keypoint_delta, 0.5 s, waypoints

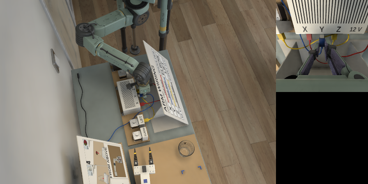R -2 1417 651, 3 100 0, -23 0 97, 15. Base. Camera 1504, -2 91 42, 100 2 0

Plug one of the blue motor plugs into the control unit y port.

R503526501488501512495501483
